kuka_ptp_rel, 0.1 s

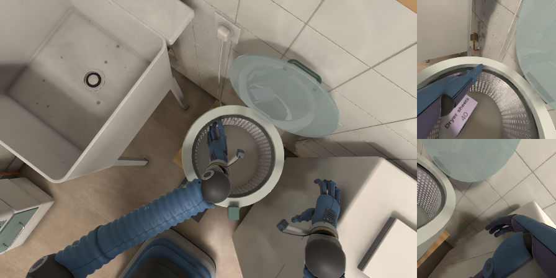R joints 32 20 -40 86 12 -69 39, 794 -122 731, 0 0 -100, 100 0 0, 116, tips 15 -27 139, 23 111 142, 6 111 142, -11 111 137. L joints 22 13 -30 81 -4 -70 135, 825 141 676, 60 -44 -67, -13 -87 47, 28, tips 62 -120 84, 28 -157 114, 2 -169 121, -18 -162 112. Torso joints 469. Camera 725 200 1523, 6 5 -100, 59 -81 0

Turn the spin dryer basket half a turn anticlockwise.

L: PTP_REL {A1 -0.61, A2 -0.27, A3 0.28, A4 0.69, A5 -1.47, A6 -1.28, A7 1.83}
L: GRIP(37.7)
